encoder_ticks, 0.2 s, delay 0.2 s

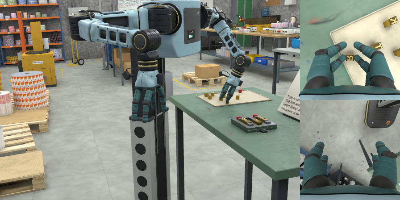R joints 90 147 -102 138 -99 82 82, 150 -481 1071, 0 0 -100, 0 100 0, 112, tips 19 -66 131, 19 66 131, -19 66 131, -19 -66 131. L joints 73 98 -126 116 83 -62 -55, 146 405 902, -40 -13 -91, -31 95 0, 14, tips 19 15 131, 19 -15 131, -19 -17 132, -19 17 132. Torso joints 856. Base. Camera 627 -1361 1369, -46 85 -25, 88 46 -4
3077,3715,885,3615,919,2985,2979,112,19,-66,131,19,66,131,-19,66,131,-19,-66,131,2876,3162,617,3371,2996,1344,1422,14,19,15,131,19,-15,131,-19,-17,132,-19,17,132,856,0,0,2048

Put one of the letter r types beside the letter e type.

3077,3712,885,3613,919,2985,2981,112,19,-66,131,19,66,131,-19,66,131,-19,-66,131,2894,3121,695,3486,2955,1212,1491,15,19,16,131,19,-15,131,-19,-13,130,-19,13,130,856,0,0,2048
